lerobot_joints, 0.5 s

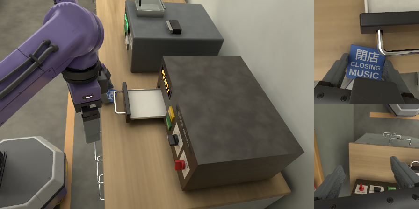R joints 117 71 88 108 40 149 144, 440 -360 311, 0 -11 -99, -20 97 -11, 94. L joints 119 -3 37 98 -81 -35 92, 515 -10 23, 37 -11 -92, -28 -96 0, 73. Torso joints 732. Camera 463 -685 735, 26 62 -74, 96 -23 14
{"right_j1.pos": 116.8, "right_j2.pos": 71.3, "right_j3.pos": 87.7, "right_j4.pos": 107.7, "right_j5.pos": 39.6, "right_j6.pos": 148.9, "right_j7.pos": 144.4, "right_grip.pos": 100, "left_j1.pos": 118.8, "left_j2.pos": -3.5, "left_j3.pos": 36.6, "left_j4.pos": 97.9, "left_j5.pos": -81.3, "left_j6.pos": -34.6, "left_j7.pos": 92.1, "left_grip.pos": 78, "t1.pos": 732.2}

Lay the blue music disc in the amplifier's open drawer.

{"right_j1.pos": 125.0, "right_j2.pos": 59.0, "right_j3.pos": 65.4, "right_j4.pos": 114.0, "right_j5.pos": 19.9, "right_j6.pos": 145.5, "right_j7.pos": 115.4, "right_grip.pos": 100, "left_j1.pos": 127.2, "left_j2.pos": 3.7, "left_j3.pos": 42.4, "left_j4.pos": 98.3, "left_j5.pos": -63.4, "left_j6.pos": -46.0, "left_j7.pos": 83.4, "left_grip.pos": 67, "t1.pos": 732.0}
